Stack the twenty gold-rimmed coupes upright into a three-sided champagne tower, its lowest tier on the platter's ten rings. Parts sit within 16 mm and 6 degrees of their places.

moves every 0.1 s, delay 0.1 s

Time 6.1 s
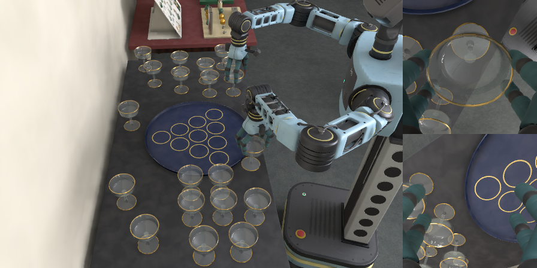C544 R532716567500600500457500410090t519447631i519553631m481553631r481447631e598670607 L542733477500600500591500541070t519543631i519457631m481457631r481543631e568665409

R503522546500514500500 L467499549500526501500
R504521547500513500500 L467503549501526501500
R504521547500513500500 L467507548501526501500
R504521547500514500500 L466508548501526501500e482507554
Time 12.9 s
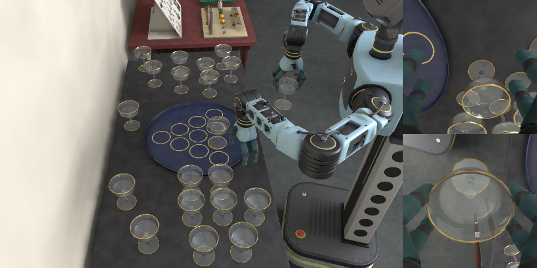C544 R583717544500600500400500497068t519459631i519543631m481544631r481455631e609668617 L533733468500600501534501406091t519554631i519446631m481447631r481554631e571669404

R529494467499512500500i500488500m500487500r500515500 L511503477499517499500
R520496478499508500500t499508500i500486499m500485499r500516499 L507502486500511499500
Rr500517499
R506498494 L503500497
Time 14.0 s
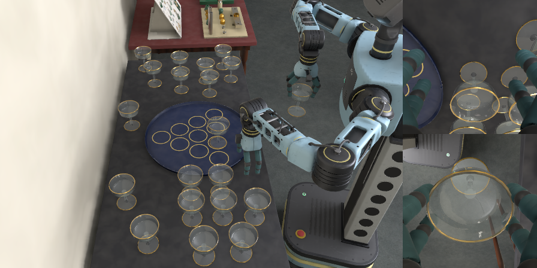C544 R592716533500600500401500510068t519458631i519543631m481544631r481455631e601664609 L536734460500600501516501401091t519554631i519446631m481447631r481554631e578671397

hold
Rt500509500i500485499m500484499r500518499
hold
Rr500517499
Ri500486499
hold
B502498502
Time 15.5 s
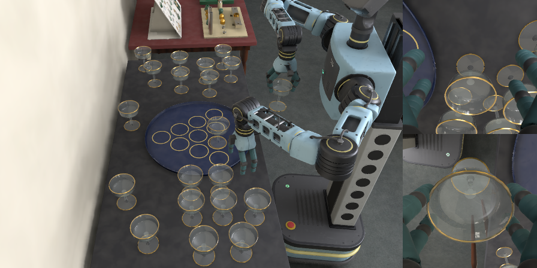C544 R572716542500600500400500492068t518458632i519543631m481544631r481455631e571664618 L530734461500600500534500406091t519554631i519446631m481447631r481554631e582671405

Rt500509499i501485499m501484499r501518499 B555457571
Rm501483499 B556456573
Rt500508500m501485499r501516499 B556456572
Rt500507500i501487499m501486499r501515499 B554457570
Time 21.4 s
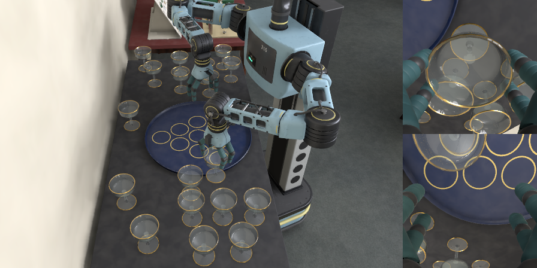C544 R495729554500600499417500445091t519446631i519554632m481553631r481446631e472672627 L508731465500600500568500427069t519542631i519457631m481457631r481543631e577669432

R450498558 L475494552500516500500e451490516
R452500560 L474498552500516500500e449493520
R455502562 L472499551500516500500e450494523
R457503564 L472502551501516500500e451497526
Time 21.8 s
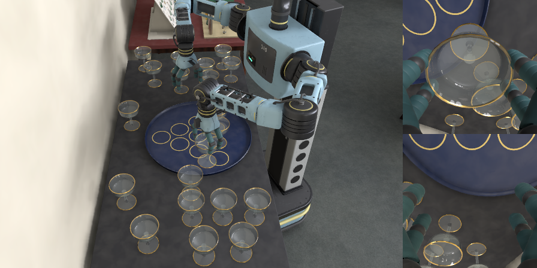C544 R479728570501600499417500444091t519446631i519554632m481553631r481446631e482673647 L500729480500600499556499417069t519542631i519457631m481457631r481543631e562665437

R458504565 L472504551501516501500
R460504565 L473505551501516501500
R460505566 L475506552500516501500
R461505566 L480506553500516501500
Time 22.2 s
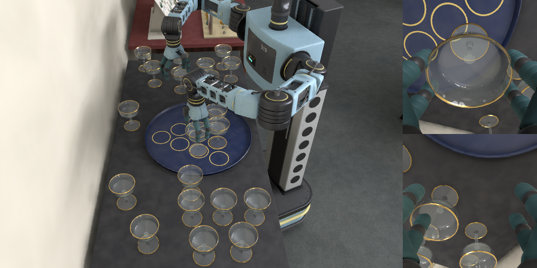C544 R465729589501600499417500444091t519446631i519554632m481553631r481446631e494676661 L491730496501600499541499409069t519542631i519457631m481457631r481543631e547665445

R461505566 L485508554500515501500e463503536
R461505566 L492508554501515501500
R460504566 L498508552501515501500
R460504565 L503508546501515500500
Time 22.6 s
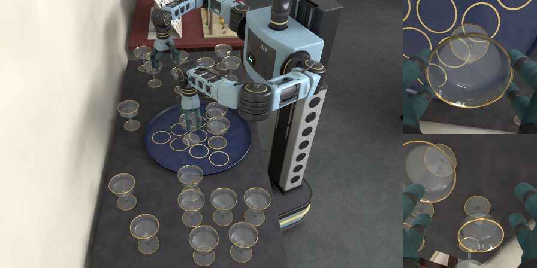C544 R453730609501600498417500444091t519446631i519554632m481553631r481446631e503677667 L485733512500600499525499403069t519542631i519457631m481457631r481543631e535666456

R460503565 L505506538500514500500
R459503564 L505505529500511500500
R459503564 L505503521500508501500
R459505564 L504502512
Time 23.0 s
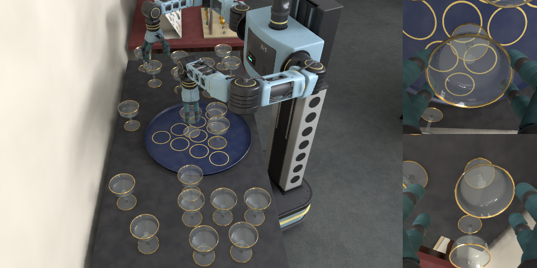C544 R440731629501600498417500444091t519446631i519554632m481553631r481446631e506677668 L485735525500600499510499401069t519542631i519457631m481457631r481543631e528667464

R460506563502500501500 L503501506501503500500
R463507558 L502500502501501500500
R467507552 L501499500
R474506541
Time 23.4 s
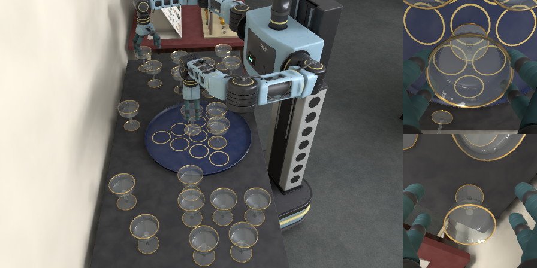C544 R427733648501600498417500445091t519446631i519554632m481553631r481446631e502677666 L486736529500600499506499400069t519542631i519457631m481457631r481543631e527668465

R481505531
R489503519
hold
hold
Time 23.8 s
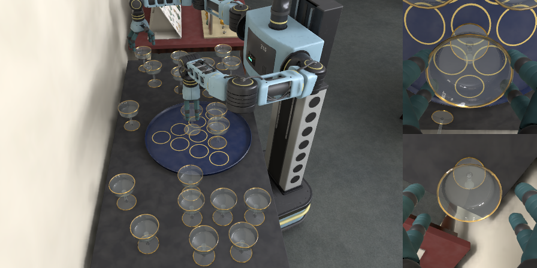C544 R420735659501600499417500445091t519446631i519554632m481553631r481446631e497677663 L486736529500600500506500400069t519542631i519457631m481457631r481543631e527668465

hold
hold
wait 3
R502498498 L502500498
hold
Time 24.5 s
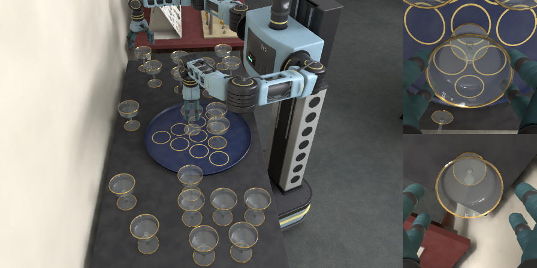C544 R419735660500600500417500444091t519446631i519554632m481553631r481446631e496677662 L486736529500600500506500400069t519542631i519457631m481457631r481543631e527668465

hold
R502499499 L502499499
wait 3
R502502499 L505501500
R503506499 L509503500
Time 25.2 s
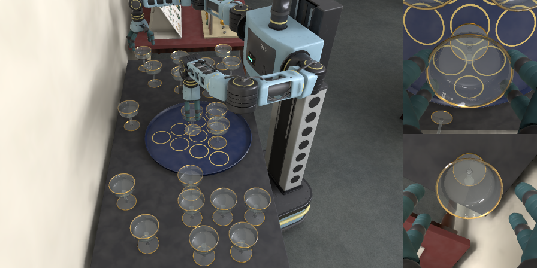C544 R420735659500600500417500444091t519446631i519554632m481553631r481446631e497677663 L486736528500600500506500400069t519542631i519457631m481457631r481543631e528668465

R503512499 L514508500
R503517500 L516512500
R503518500 L515514500
R502517500 L511515500
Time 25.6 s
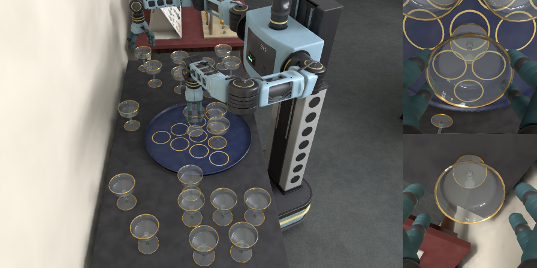C544 R420737659500600500417500445091t519446631i519554632m481553631r481446631e497678663 L489737528500600500506500400069t519542631i519457631m481457631r481543631e528669464

R502515500 L507514499
R501512500 L504513499
R501509499 L502510499
R501506499 L502506500
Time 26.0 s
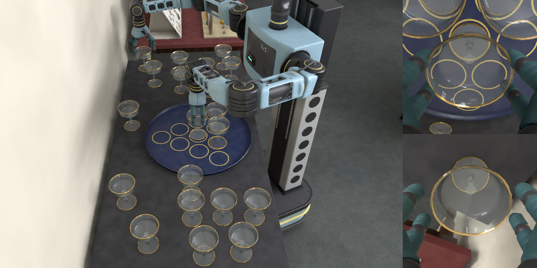C544 R420743659500600500417500445091t519446631i519554632m481553631r481446631e496679663 L492743528500600500506500400069t519542631i519457631m481457631r481543631e528671463

L502503500
hold
hold
hold
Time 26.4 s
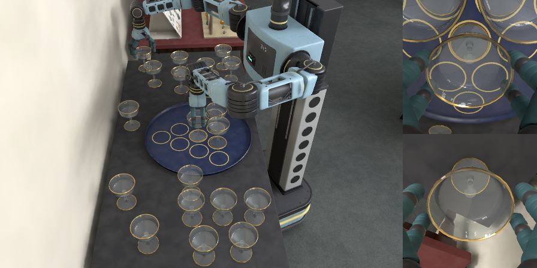C544 R420745659500600500417500445091t519446631i519554632m481553631r481446631e496679662 L492744528500600500506500400069t519542631i519457631m481457631r481543631e528672463

Rt500511500i500490500m500489500r500511500 L501500499t500495500i501508500m501507500r501492500
Lt500499500i500499500m500499500r500499500
Rt500510500i500490500m500490500r500511500 Lt500502500i500498500m500498500r500502500
Rt500500499i500499500m500497500r500502500 L501500500t500504500i500496500m500496500r500504500
Rt500503500i500494500m500491500r500507500 Lt500511500i500491500m500491500r500510500
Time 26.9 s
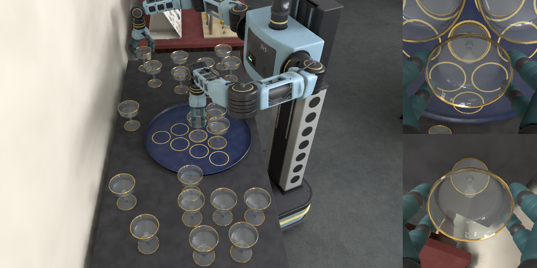C544 R420745659500600500417500445073t519456631i519545632m481546631r481455631e496679662 L492744528500600500506500400073t519543631i519455631m481454631r481544631e528672463

Rt500508500i500487500m500484500r500513500 Lt500511500i500491500m500491500r500511500
Rt500510500i500485500m500483500r500515500 Lt500506500i500494500m500495500r500506500
Ri500487500 Li500498500
R502496500 L501497499
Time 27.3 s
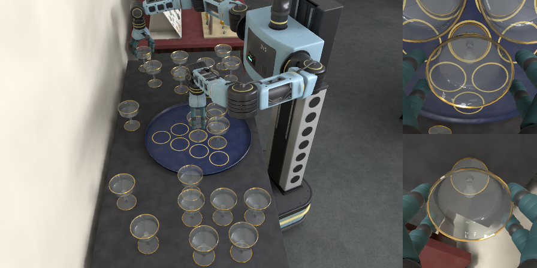C544 R420745659500600500417500445070t519456631i519543632m481544631r481456631e496679662 L492745528500600500506500400091t519554631i519446631m481447631r481554631e528672463

R502490500 L501494499
R502478499 L502487499
R502465499 L502479500
R503451496 L503472495
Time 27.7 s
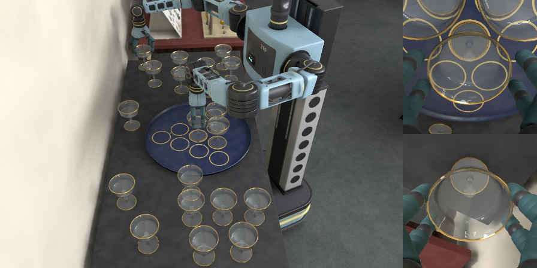C544 R420742659500600500417500444070t519457631i519543632m481544632r481456632e497679663 L492742528500600500506500400091t519554631i519446631m481447631r481553631e528671463

R505439492 L504467486500499500500e510483489
R510434483 L507468473500497500500e518483479
R516433472 L510473460500495500500e525485472
R522441459 L513480450500494500500
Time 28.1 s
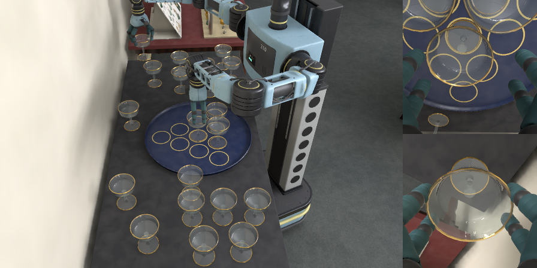C544 R421727658500600500417500444070t519457631i519543632m481544632r481456632e498677664 L492734525500600500507500400091t519554631i519446631m481447631r481553631e531667460

R528453448 L514486445500493500500
R532468439 L514491442500492500500
R535480434 L514494441500491499500
R536488431 L514496441499491499500
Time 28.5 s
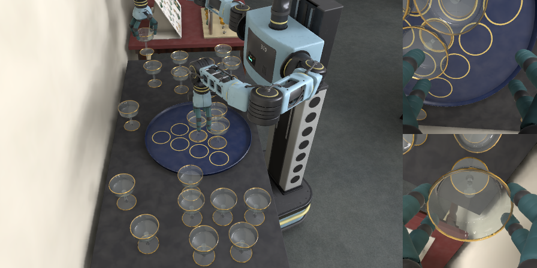C544 R428711644499600500417500445070t519457631i519543632m481544632r481456632e500675665 L496729510499600500514500401091t519554631i519446631m481447631r481553631e542665448

R537493430 L514498441499491499500e543501473
R538497429 L514500441499491500500
R538500429 L514502440499491500500
R538502429 L514503441500491500500
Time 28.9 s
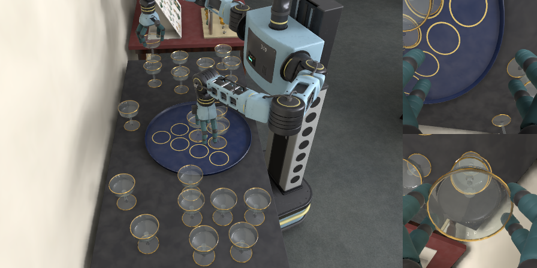C544 R440708620499600501417500445070t519457631i519543632m481544632r481457632e499675665 L500728489500600500525500403091t519554631i519446631m481447631r481553631e556666439

R538505429e481496485 L515504441500491500500
R540509430e479494482 L515505441499491500500
R541513432e476497480 L515505441499491500500
R544518435e476498478 L514505441499491500500
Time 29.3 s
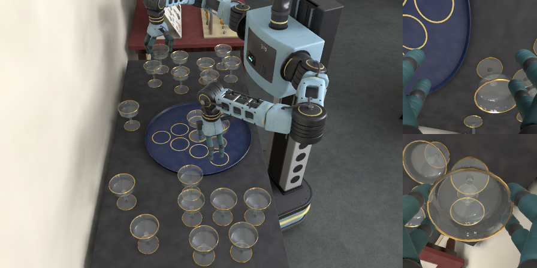C544 R451710599499600501417500445070t519457631i519543632m481544632r481457632e494674661 L504730471500600500534500406091t519554631i519446631m481447631r481553631e570668434

R546523438 L514505441499491500500
R548528442 L514505441499491500500
R549532446 L514505441499491500500
R550536448 L514505443500491500500
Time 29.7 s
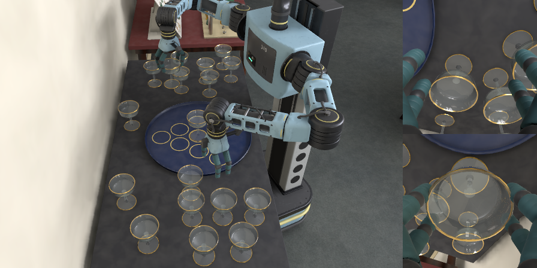C544 R464717580499600501417500445070t519457631i519543632m481544632r481457632e487673654 L508731453500600500542500409091t519554631i519446631m481447631r481553631e581671432

R551537450 L514506444500491500500
R549536453 L513506449499492500500
R546534457 L511506455499492500500
R539528464 L509505465499494500500e507498501
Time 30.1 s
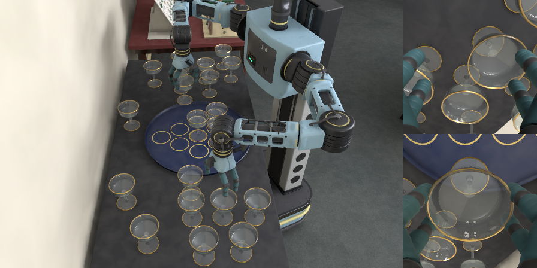C544 R478728565499600501417500445070t519457631i519543632m481544632r481457632e479676643 L512733436500600501550501414091t519554631i519446631m481447631r481553631e588673431

R531522472e485506468 L507504474499495500500e502499500
R522515481e491505476 L505502483
R513508490499500500500e495502487 Le500500500
hold
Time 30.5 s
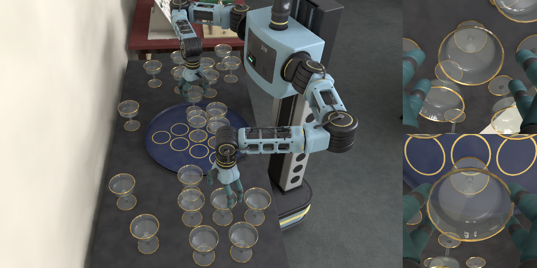C544 R487735557500600501417500445070t519457631i519543632m481544632r481457632e473679632 L514735427500600500555500416091t519554631i519446631m481447631r481553631e591673431

hold
hold
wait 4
R500500502 L500499503
R500500503
